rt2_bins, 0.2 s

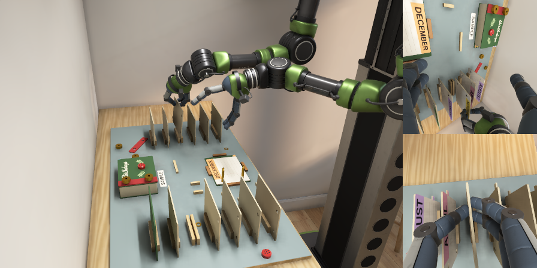R 541 -317 969, 0 -56 -83, -100 0 0, 0, tips 0 -8 144, 12 7 146, -12 7 147. L 469 -67 1034, 63 -12 -77, 77 0 63, 120, tips 0 69 145, 12 -68 147, -12 -68 147. Base. Camera 726 867 1484, -21 -85 -48, -97 23 1

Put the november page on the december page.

0 128 140 157 128 128 128 255 128 128 128 128 128 128 128 128 128 128 128 128 128 128 128 13 128 128 128 128 128 128 128 128 128 128 128 128
